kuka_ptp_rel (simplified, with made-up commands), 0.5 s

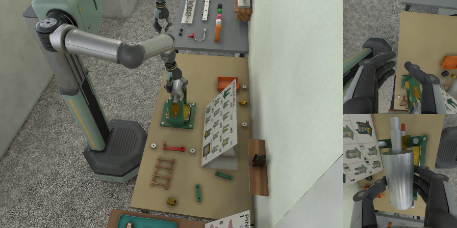R joints 89 17 -112 93 -65 -12 -15, 543 -62 239, 17 -1 -99, -99 0 -17, 47, tips 0 -32 144, 23 32 146, 0 32 146, -23 32 146. L joints 110 73 -122 125 -76 -2 -40, 392 367 323, 0 -1 -100, 100 0 0, 20, tips 0 20 145, 23 -18 147, 0 -18 147, -23 -18 147. Torso joints 919. Base. Camera 710 -1050 1277, -13 61 -78, 99 15 -5

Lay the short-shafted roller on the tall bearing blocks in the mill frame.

R: PTP_REL {A1 -1.15, A2 -0.32, A3 -0.55, A4 -1.01, A5 0.99, A6 -0.71, A7 -0.68}
R: GRIP(32.0)
L: GRIP(19.9)
